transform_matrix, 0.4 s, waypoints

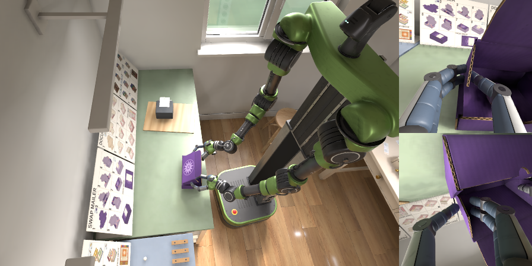R 458 -146 88, 91 15 -38, -9 98 18, 19, tips 0 -20 144, 12 16 146, -12 16 146. L 506 23 82, 95 -24 -19, -24 -97 4, 0, tips 0 9 144, 12 -4 144, -12 -6 145. Base. Camera 659 457 1387, -18 -50 -85, -97 24 6
right matrix: -0.399 -0.086 0.913 0.458 0.129 0.980 0.149 -0.146 -0.908 0.178 -0.380 0.088; gripper: 0.019; thumb: 0.000 -0.020 0.144; index: 0.012 0.016 0.146; middle: -0.012 0.016 0.146
left matrix: 0.192 -0.242 0.951 0.506 -0.010 -0.970 -0.245 0.023 0.981 0.037 -0.188 0.082; gripper: 0.000; thumb: 0.000 0.009 0.144; index: 0.012 -0.004 0.144; middle: -0.012 -0.006 0.145
base: 0.000 0.000 0.000

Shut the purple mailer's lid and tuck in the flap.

right matrix: -0.404 -0.082 0.911 0.404 0.132 0.980 0.147 -0.133 -0.905 0.180 -0.386 0.115; gripper: 0.103; thumb: 0.000 -0.065 0.145; index: 0.012 0.061 0.147; middle: -0.012 0.061 0.147
left matrix: 0.194 -0.243 0.950 0.505 -0.014 -0.969 -0.245 0.023 0.981 0.034 -0.192 0.081; thumb: 0.000 -0.006 0.136; index: 0.012 0.011 0.135; middle: -0.012 0.004 0.141
base: 0.001 0.001 0.000
